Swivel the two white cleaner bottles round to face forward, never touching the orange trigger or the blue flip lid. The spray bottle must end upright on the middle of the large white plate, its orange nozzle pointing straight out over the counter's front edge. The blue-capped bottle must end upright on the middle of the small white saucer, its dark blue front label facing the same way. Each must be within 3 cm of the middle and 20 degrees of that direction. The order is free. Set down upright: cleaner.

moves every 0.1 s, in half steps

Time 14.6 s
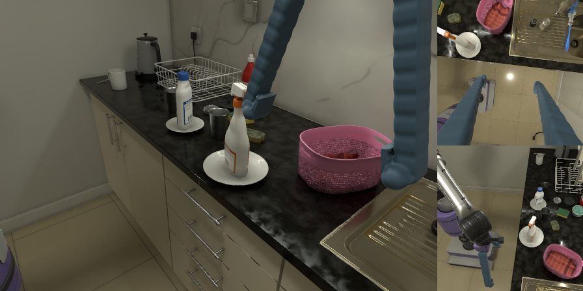C530 R533548335499600500562500421190e430415346

R498498499
R497498507500498500500
R494496522500496500491
R491496549500490500500
R487498576500482500490
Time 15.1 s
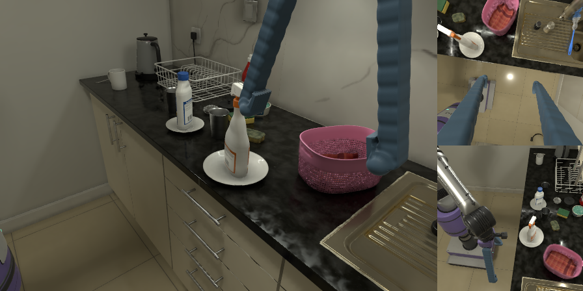C530 R532548342499600500566500425176e429414348

R482500591500474500500
R481500597500470500490
R482498595503466499500
R482498591504466500490
R483498585504466502500
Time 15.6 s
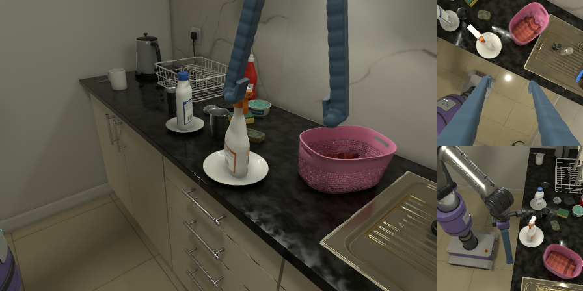C530 R528548368500600499586499448152e424412359

R483498585502464501489
R483500583502466501500
R482498580504466500491
R486498577504466500500
R485498579504466502490
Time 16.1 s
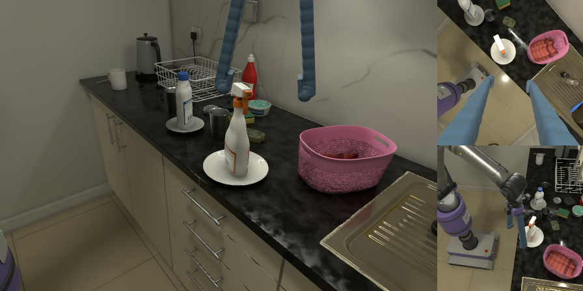C530 R524549391500600499598500479127e423411368

R484500581502466501500
R483500583503464499492
R482498586504464500500
R482496591504466502494
R483500594502468501500
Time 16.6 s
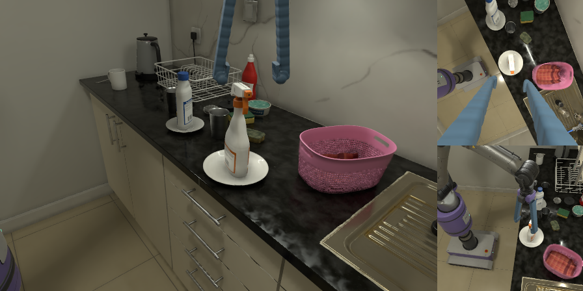C530 R520549415500600498599500513108e423413378

R482500595502470501500
R482496586504474500500
R487498571504482500500
R488498550504488500500
R493496530
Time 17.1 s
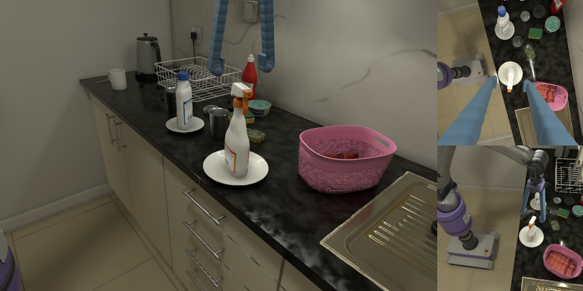C530 R516550435500600499595500531108e423415388

R496496514504498502500
hold
hold
hold
R498496499501500498500
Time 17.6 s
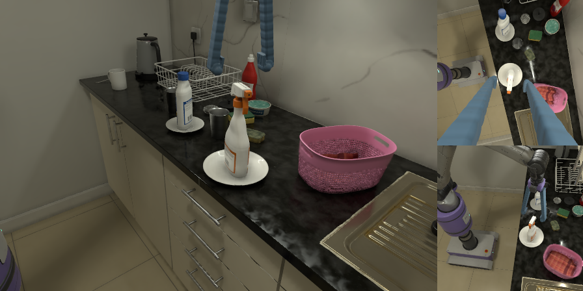C530 R516549436500600500595500531108e423416388

hold
R498500499
R499514497
R499532497
R499560497
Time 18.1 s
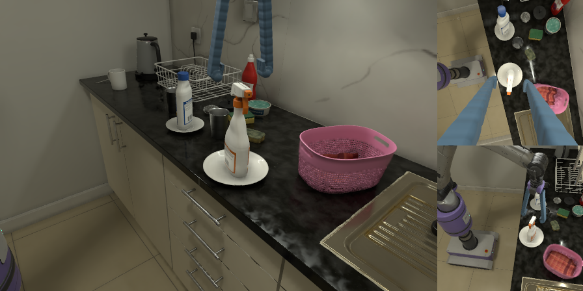C530 R516555436500600500595500532108e424416388

R500584496
R501598498
R500600500
R498600499
R499598497
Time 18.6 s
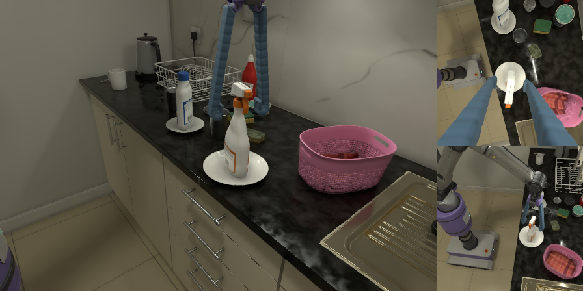C530 R516580435499600500595501532108e432423392

R499598497
R498594499
R498578499
R498558499
R498538499
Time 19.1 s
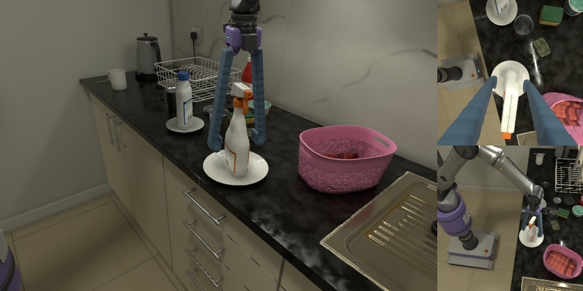C530 R516605435500600500595501532108e441431397

R500522500
hold
hold
hold
R498498499
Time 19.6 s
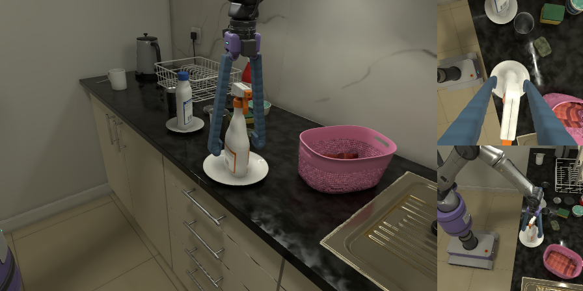C530 R517607435500600500595500532108e442432398

hold
R496496498
hold
hold
hold
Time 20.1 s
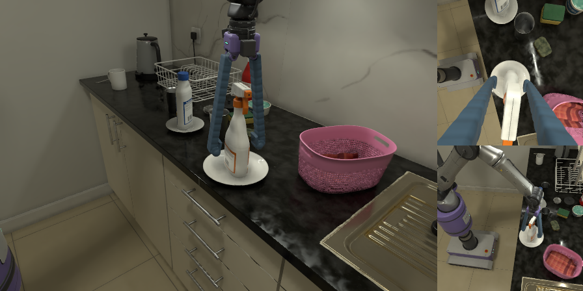C530 R516607435500600500595500532108e442432397

R498496499500500500460
R498496499500500500460
R498496499500500500460
R501496498500500500460
R501496498500500500460
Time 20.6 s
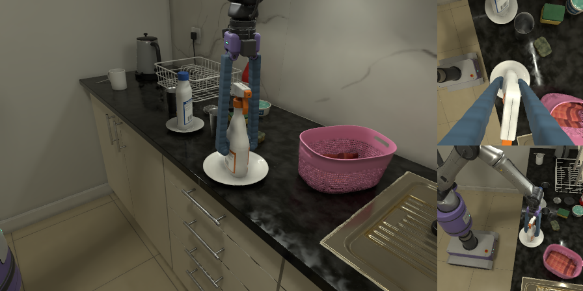C530 R516607435500600500595500532056e442432398

R498496499500500500460
R498494499500500500490
R498486499500500500490
R498478499500500500490
R498468499
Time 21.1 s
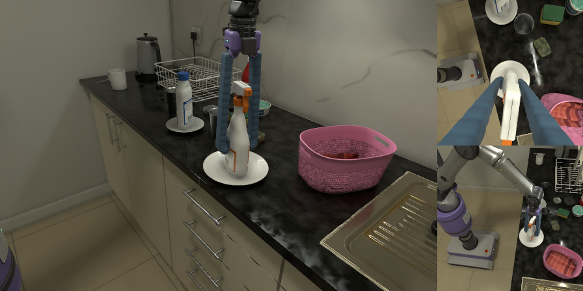C530 R516605435500600500595500532056e442431397

R499468497
R499472497
hold
hold
hold
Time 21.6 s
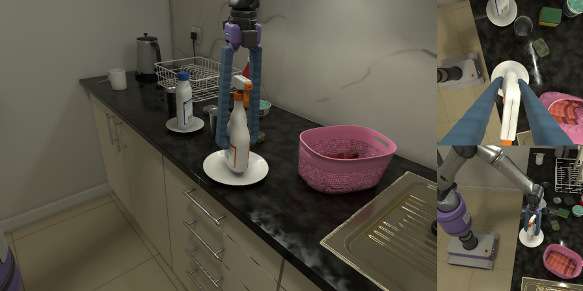C530 R516602435500600500595500532056e440430396

R498492499500508500500
R498492499500520500500
R498492499500536500500
R498490499500552500500
R498490499500566500500
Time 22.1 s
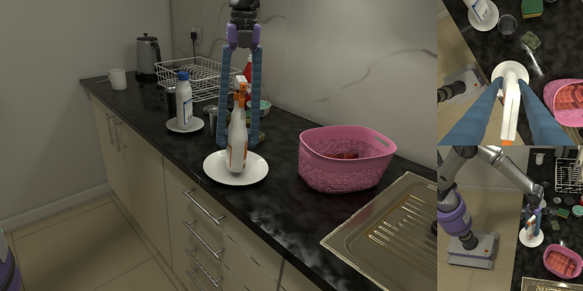C530 R516602435500600500600500499056e440430397

R498492499500576500500
R498492499500578500500
R498492499500576500500
R496490498503570499500
R496492498503560499500
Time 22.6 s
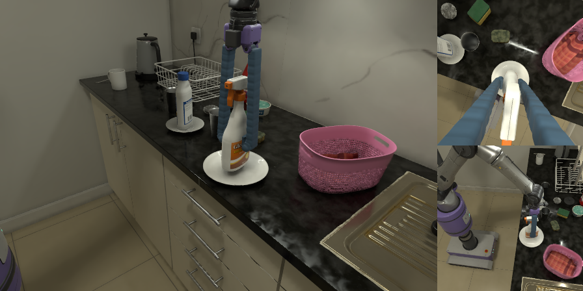C530 R516602435500600500575500434056e440430396

R498496499500544500500
R498502499499526502500
R499510502499512502500
R498512499
R498508499501500498500
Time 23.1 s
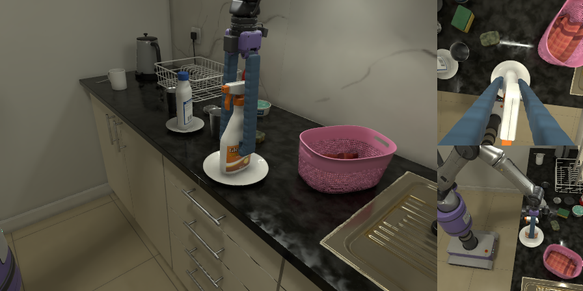C530 R516606436499600500562500422056e442432397

R498508499501500498540
R496502498500500500540
R498498499500500500540
R498498499500500500529
hold
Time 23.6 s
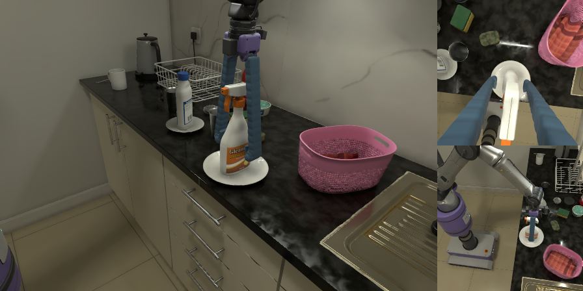C530 R516607436500600500562500422108e442432398

hold
hold
hold
R498482499
R498464499
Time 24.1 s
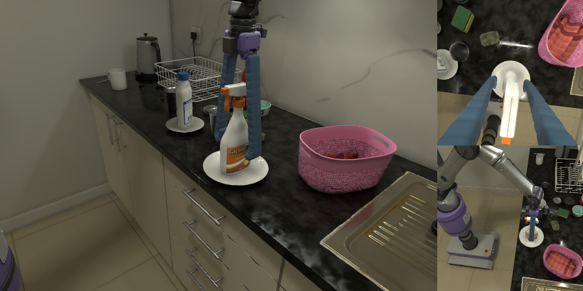C530 R516605436500600500562500422108e442432397

R499434497
R499410497
R498396499
R496392498
R498394499
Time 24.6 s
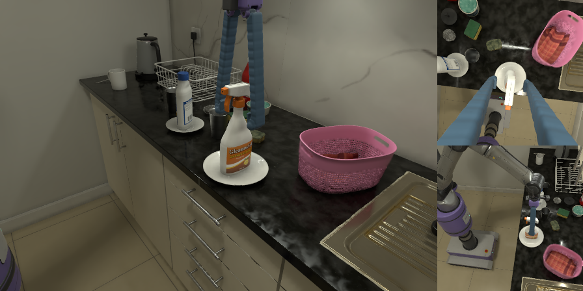C530 R516580436501600500562500422108e432423393

R498392499
R498392499
R497392501
R490398513499506502500
R480406528499514502503
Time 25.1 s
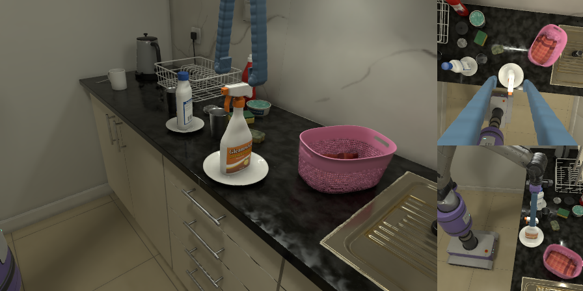C530 R515552438501600500560500420110e423416389

R464436554499522502500
R450468574499528502503
R445496585499532502500
R445510585501536503503
R448518577504536502500
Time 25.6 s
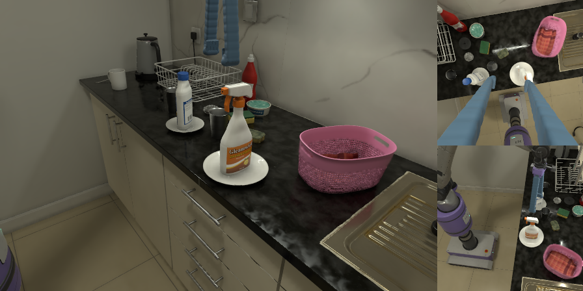C530 R502548459501600499533499406117e417415397

R450520574504536502500
R451520572504536502503
R453520573504536502505
R451520572504536502500
R448520573502536501500
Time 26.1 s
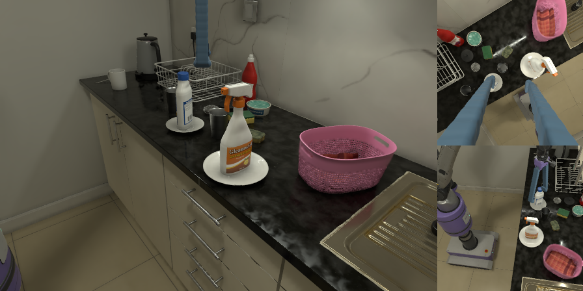C530 R489554479500600499499499400122e413418407

R448522577502536501500
R448522579504534502500
R448522579504532502500
R446520578504528500503
R453518568504522500500
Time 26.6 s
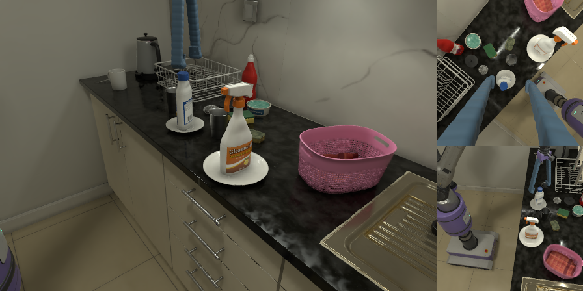C530 R475561501501600499469499405125e410423420

R464512554504516502500
R477508536504510502500
R485506522
R492498507
hold
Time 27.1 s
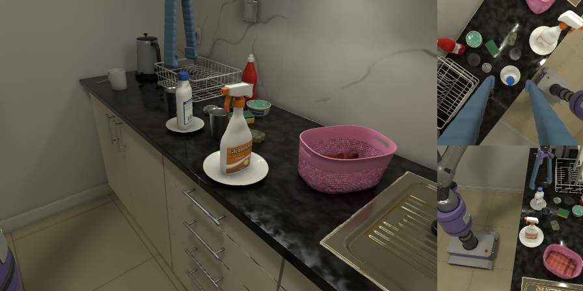C530 R471563508500600499463500407125e409426426

hold
hold
hold
hold
R499494497
hold
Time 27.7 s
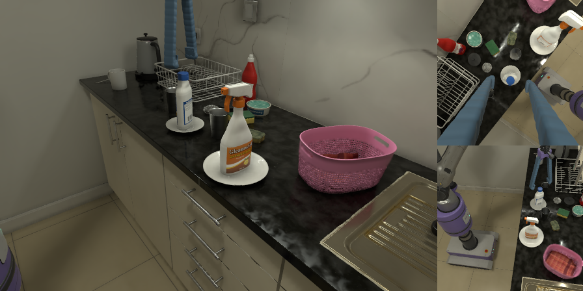C530 R471563508500600500463500407125e409425425

hold
hold
R498510499
R499526497
R501548498
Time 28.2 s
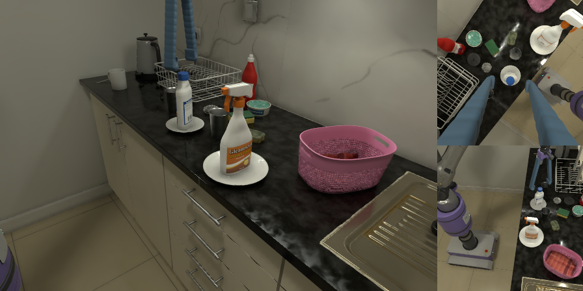C530 R471566508500600500463500407125e409426425

R501566498
R501578498
R499582497
R499578497
R499576497
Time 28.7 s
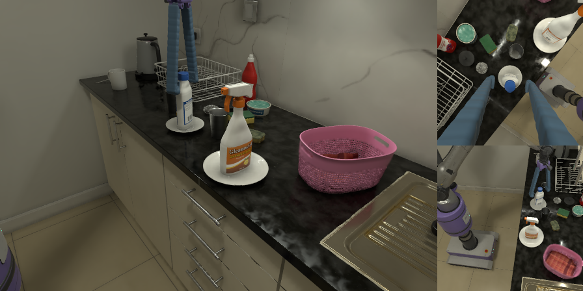C530 R471587508500600500463499407125e414432431

R500564500
R498552499
R498532499
R497518496
R499506497
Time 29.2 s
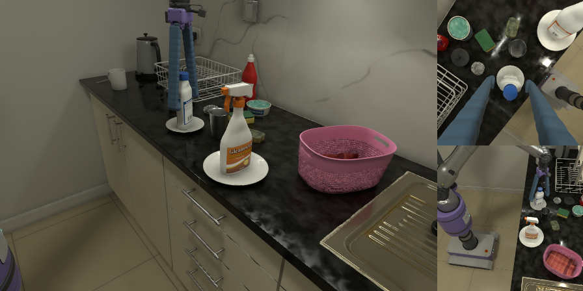C530 R471600508500600500463500407125e416436435

hold
hold
hold
R498496499500500500460
R498496499500500500460
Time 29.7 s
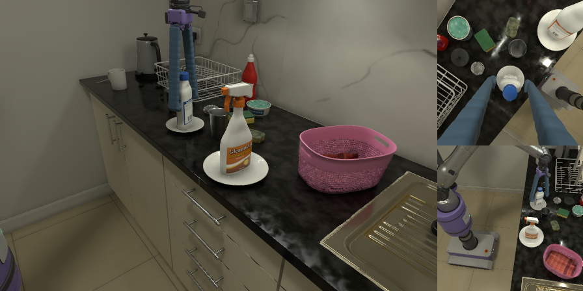C530 R471601508500600500463500407104e416436435

R498496499500500500460
R498496499500500500460
R498496499500500500460
R498496499500500500490
R498492499500500500490
R498484499500500500490
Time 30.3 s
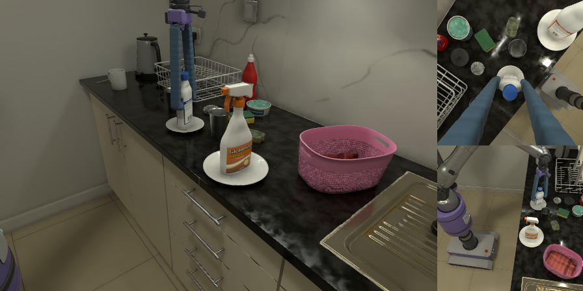C530 R471601508500600500463500407081e416436435

R498474499
R499466497
R499468497
R500478500
hold
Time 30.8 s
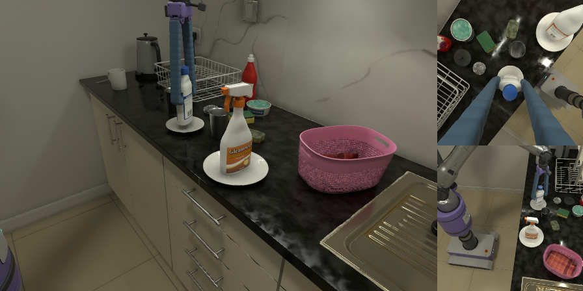C530 R471596508500600500463500407081e415435433

hold
hold
R497492496500490500500
R497492496500478500500
R498492499500458500500
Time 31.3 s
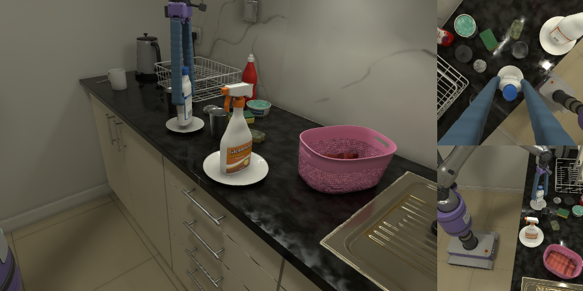C530 R471596508500600500471500404081e415435433

R498492499501440498500
R498492499501428498500
R499490497500424500500
R499490497500426500500
R498494499500430500500
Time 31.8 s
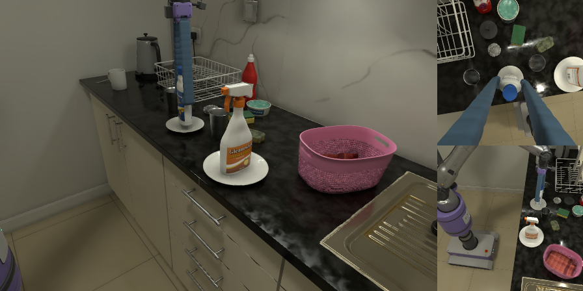C530 R471596508500600500536500407081e415434433

R498496499498446499500
R501500498498466499500
R501508498500482500500
R499512497
R499512497503498499500
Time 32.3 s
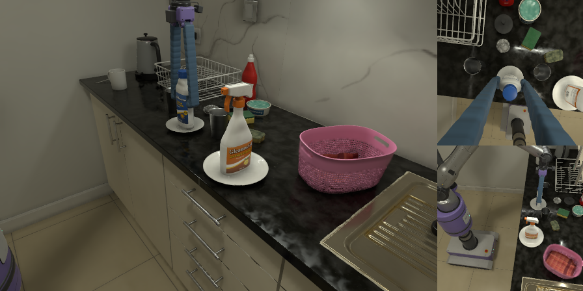C530 R472599508500600500562500422081e416436434

R498512499501498498540
R498504499500500500540
R498500499500500500540
R499500497500500500523
hold
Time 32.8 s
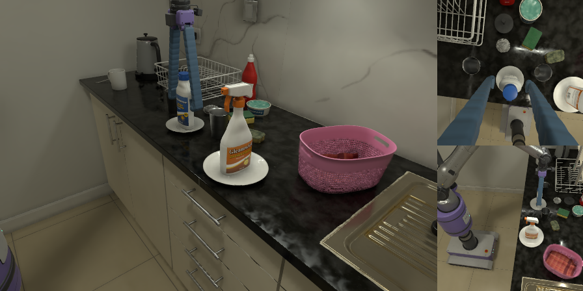C530 R472601508500600500563500422125e417436435

hold
hold
R498486499
R498472499
R498452499
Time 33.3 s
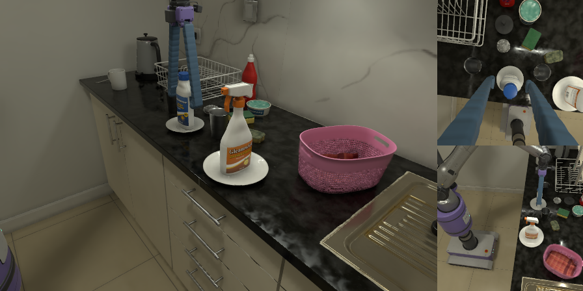C530 R471597508500600500563500422125e416435434

R498434499
R499418497
R499408497
R498404499
R497406496
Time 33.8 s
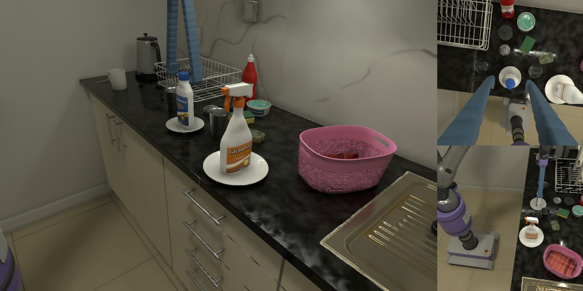C530 R472574508501600501563500422125e411428427

R492406494
R483410485
R466422473
R453440463
R451460459
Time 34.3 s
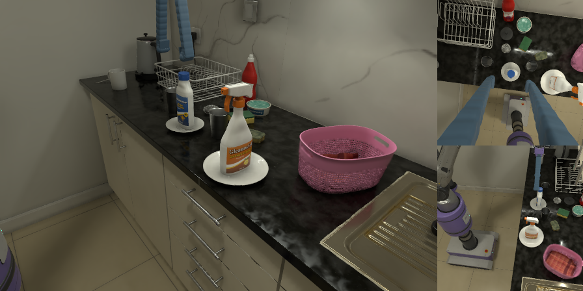C530 R465556503501600501562500422125e403418418

R457474464
R470486475
R481490484
hold
R496496498
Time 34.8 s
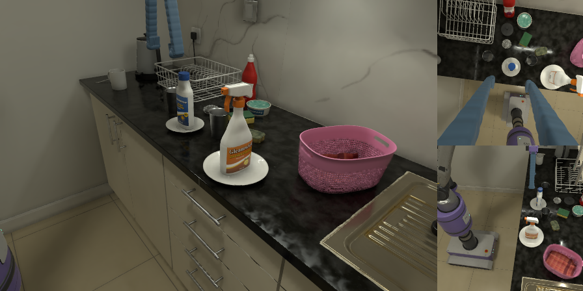C530 R458552497501600501563500422125e397413412

hold
hold
hold
hold
hold
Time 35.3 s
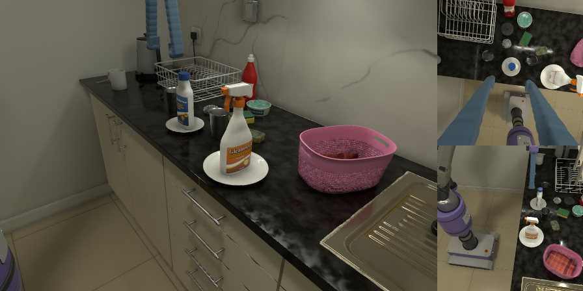C530 R458552497500600500563500422125e398414412

hold
hold
hold
hold
hold
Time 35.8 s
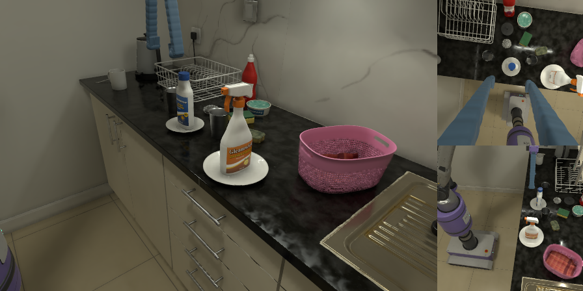C530 R458552497500600500563500422125e398414412

done
